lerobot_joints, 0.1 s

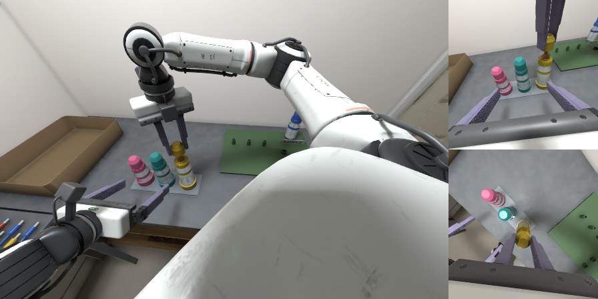R joints 97 45 -84 104 -83 100 -106, 450 -199 208, 1 0 -100, -25 -97 0, 39. L joints 78 35 -97 123 -150 43 -123, 457 -65 134, 48 -66 -57, -81 -59 0, 128. Torso joints 376. Base. Head -47 45. Camera 125 -59 527, 48 -51 -71, -73 -68 0
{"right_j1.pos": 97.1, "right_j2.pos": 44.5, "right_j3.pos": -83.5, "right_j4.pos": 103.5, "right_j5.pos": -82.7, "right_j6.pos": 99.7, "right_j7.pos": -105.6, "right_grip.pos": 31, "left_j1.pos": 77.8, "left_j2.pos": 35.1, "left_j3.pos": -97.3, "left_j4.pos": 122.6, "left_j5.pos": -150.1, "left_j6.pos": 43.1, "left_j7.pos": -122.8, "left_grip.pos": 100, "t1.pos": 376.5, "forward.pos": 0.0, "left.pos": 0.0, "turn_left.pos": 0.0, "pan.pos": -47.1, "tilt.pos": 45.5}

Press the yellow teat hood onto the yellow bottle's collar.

{"right_j1.pos": 97.1, "right_j2.pos": 44.5, "right_j3.pos": -83.5, "right_j4.pos": 103.5, "right_j5.pos": -82.7, "right_j6.pos": 99.7, "right_j7.pos": -105.6, "right_grip.pos": 24, "left_j1.pos": 77.8, "left_j2.pos": 35.1, "left_j3.pos": -97.3, "left_j4.pos": 122.6, "left_j5.pos": -150.1, "left_j6.pos": 43.1, "left_j7.pos": -122.8, "left_grip.pos": 100, "t1.pos": 376.5, "forward.pos": -0.2, "left.pos": 0.0, "turn_left.pos": 0.0, "pan.pos": -47.0, "tilt.pos": 45.4}
